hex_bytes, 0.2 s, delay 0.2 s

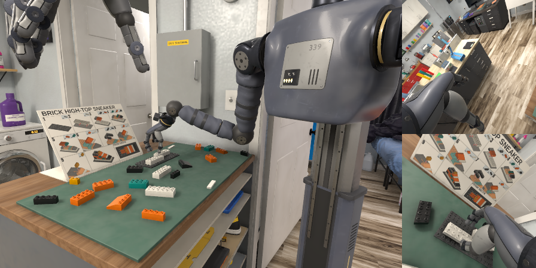R -211 295 1021, 0 100 0, -89 0 47, 39, tips 15 20 124, 23 74 125, 6 74 125, -10 41 65, -21 39 60. L -126 -27 276, 0 100 0, 84 0 55, 96, tips 15 12 123, 21 -106 124, 4 -106 125, -13 -107 122, -28 -104 102. Base. Camera 371, 0 21 98, 100 -2 0

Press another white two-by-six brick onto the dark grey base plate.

88675A7E68038017E598D800800800800800800800800800800800800800800800800800800800800800000800800800800800800800800800800800800800800800800800800
